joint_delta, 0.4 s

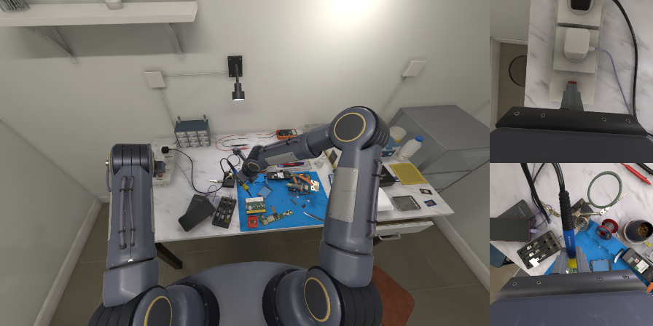R joints 1 51 20 101 -60 26 17, 519 -42 145, 26 25 -93, 68 -73 0, 16. L joints 1 72 -41 60 39 33 -41, 666 374 57, 34 4 -94, 0 -100 -4, 0. Torso joints 568. Base. Head -6 50. Camera 49 -8 827, 64 -7 -77, -10 -99 0

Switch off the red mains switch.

R623539665452570619132484 L494490499507497503502500 B500500500 E499499
